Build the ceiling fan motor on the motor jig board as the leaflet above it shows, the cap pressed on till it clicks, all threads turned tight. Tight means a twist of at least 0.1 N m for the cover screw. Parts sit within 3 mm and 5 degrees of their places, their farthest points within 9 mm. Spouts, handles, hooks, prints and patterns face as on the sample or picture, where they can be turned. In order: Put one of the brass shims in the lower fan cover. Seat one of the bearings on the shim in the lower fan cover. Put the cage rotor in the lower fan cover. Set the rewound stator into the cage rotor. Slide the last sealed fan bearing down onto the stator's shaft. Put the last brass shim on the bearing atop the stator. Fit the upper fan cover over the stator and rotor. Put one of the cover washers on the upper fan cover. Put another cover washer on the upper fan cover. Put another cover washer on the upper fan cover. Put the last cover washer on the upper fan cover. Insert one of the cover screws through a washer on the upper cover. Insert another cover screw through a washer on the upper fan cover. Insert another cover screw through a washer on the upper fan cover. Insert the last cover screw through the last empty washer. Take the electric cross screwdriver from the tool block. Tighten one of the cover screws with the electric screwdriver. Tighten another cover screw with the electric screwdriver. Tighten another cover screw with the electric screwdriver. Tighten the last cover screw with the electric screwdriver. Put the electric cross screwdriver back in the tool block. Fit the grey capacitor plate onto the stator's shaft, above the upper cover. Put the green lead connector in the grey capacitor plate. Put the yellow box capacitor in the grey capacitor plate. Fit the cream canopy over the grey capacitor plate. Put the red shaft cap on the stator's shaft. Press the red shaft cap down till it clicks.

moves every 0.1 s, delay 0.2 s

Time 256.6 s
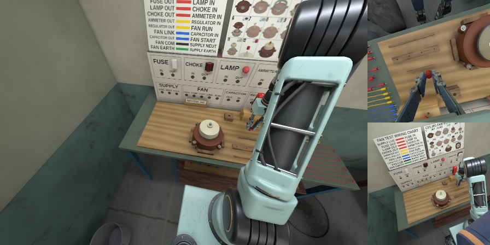C552 R592640356500600500402500519020e548515300

R450483504
R450484504
R449484504
R449485504
R452488504
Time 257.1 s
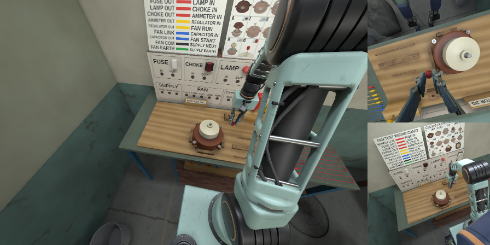C552 R564631358500600500402500519020e537509290

R457491504
R468496503
R481501502500500500500
R491503501
hold
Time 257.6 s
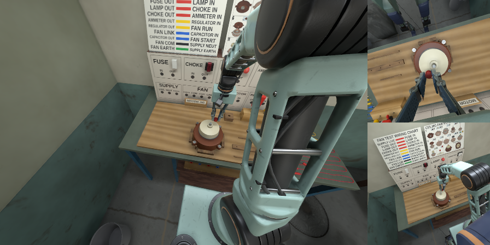C552 R542626360500600500402500519020e532508287

R499500500
hold
hold
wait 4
R496501495
R493502492
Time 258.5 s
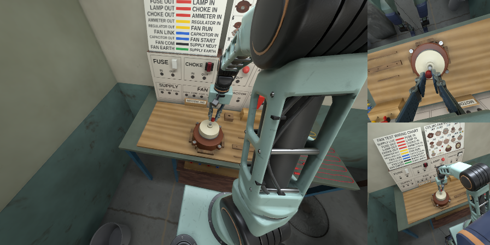C552 R541626360500600500402500519020e531508287

R493503493
R496504496
R499506499
R500506500
R500506500
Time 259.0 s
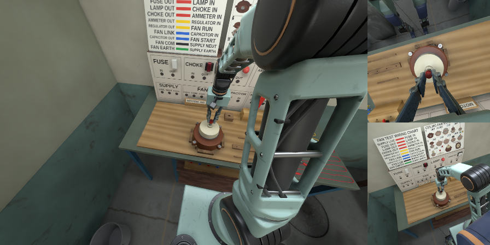C552 R538628357500600500402500519020e531507285

R500506500e496502503
R500507500e495503504
R500508499
R500509499
R500511499
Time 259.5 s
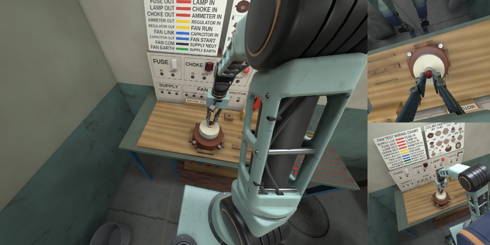C552 R538631357500600500402500519020e530508287

R500512499
hold
hold
R500514499
R500516498
R500518498
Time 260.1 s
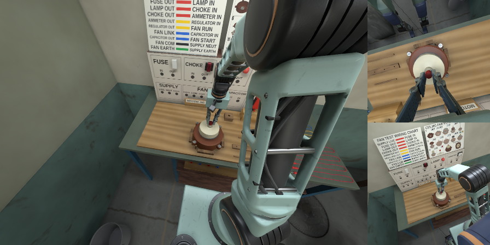C552 R538631358500600501402500519020e529508288

R500518498
R500517498
hold
hold
R500511498
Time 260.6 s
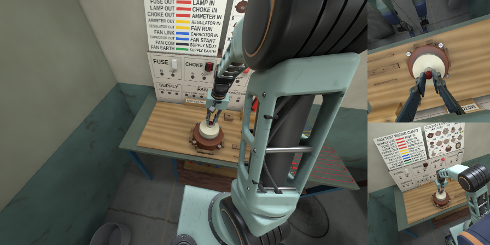C552 R538632358500600501402500519020e529508289

R500507499
R500504499
R500501499
R500500499
hold
hold
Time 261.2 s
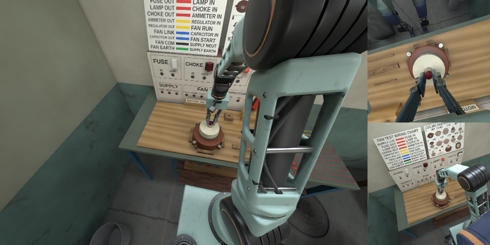C552 R538632357500600500402500519020e529508288

R500500500500500500510
hold
hold
hold
hold
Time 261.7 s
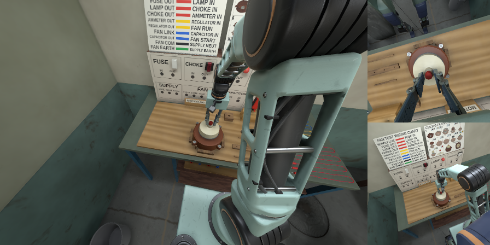C552 R538632357500600500402500519030e529508288

hold
R500496500
R500491500
R500489500
R500490500
R500494500
hold
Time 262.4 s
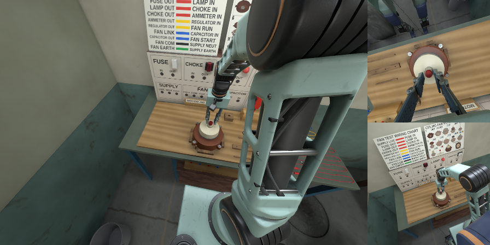C552 R538629357500600500402500519030e530507286

hold
R500500501500500500477
hold
hold
hold
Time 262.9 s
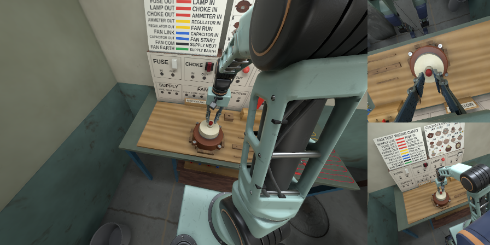C552 R538627357500600500402500519019e530507285

hold
hold
R500502499
R500506499
R500509500
R500509500
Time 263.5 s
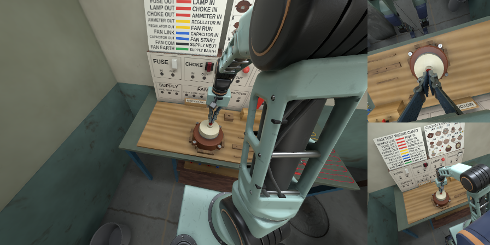C552 R538628357500600500402500519004e530507286

R500509499
R500512499
R500515499
R500519498
R500520498
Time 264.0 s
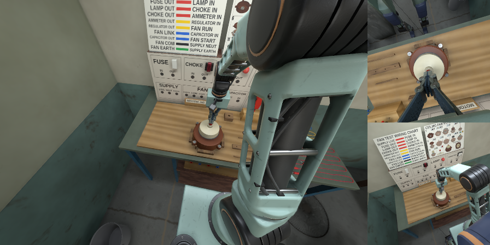C552 R538630358500600501402500519000e530508287

hold
hold
hold
R500511498
R500500498
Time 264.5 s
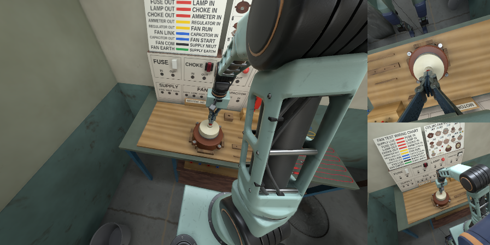C551 R538630358500600502402499519000e530508288

R501485497
R505470495500500500540
R515467487500500500540
R525474479500500500540
R532481473500500500540
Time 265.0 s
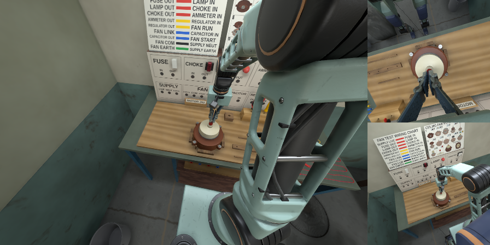C552 R539623356500600500402500519007e532506282

R534486470499500500540
R529491475499500500536
R520495483
R510498492
hold
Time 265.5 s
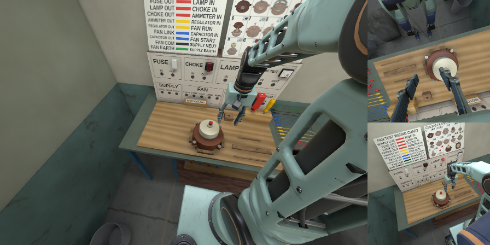C552 R555613342499600501402499519073e539501266

hold
hold
hold
hold
R500500500
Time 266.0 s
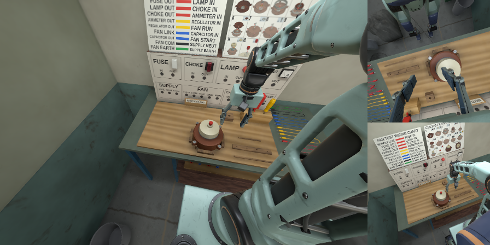C552 R557613340500600500402500519080e539501265

hold
hold
hold
hold
hold
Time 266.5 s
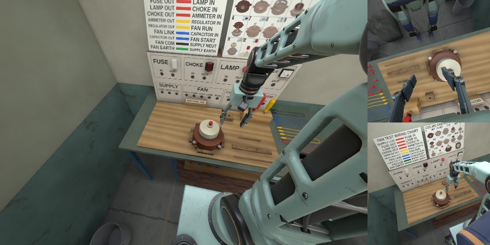C552 R557613340500600500402500519080e539501265

hold
hold
hold
hold
hold
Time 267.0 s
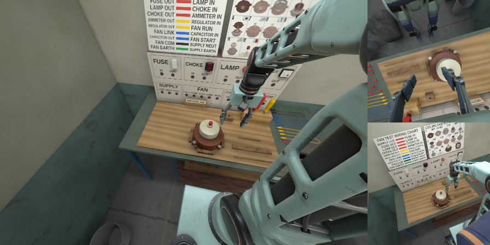C552 R557613340500600500402500519080e539501265

done
